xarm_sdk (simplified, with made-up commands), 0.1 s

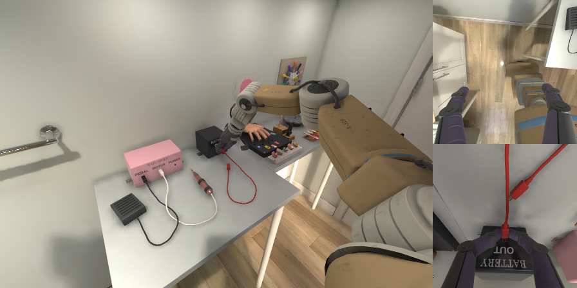R 570 -525 49, 46 -5 -89, 11 99 0, 6, tips 0 -11 145, 0 11 146. L 359 253 333, 0 0 -100, 0 -100 0, 126, tips 0 75 146, 0 -74 147. Base. Head -42 32. Camera 98 -62 491, 63 -57 -53, -67 -74 0
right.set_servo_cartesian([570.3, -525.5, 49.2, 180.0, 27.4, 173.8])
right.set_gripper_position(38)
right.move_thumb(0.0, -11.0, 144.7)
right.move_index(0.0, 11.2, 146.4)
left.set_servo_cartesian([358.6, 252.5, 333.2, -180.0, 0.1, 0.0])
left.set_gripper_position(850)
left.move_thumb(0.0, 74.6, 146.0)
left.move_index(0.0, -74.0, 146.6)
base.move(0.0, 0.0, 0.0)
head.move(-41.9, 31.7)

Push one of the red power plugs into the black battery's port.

right.set_servo_cartesian([582.4, -526.9, 48.7, 179.8, 27.1, 174.1])
right.set_gripper_position(0)
right.move_thumb(0.0, 19.4, 125.0)
right.move_index(0.0, -33.9, 112.5)
left.set_servo_cartesian([359.4, 252.9, 332.8, -180.0, 0.1, 0.0])
base.move(-0.1, 0.0, 0.0)
head.move(-41.8, 31.7)
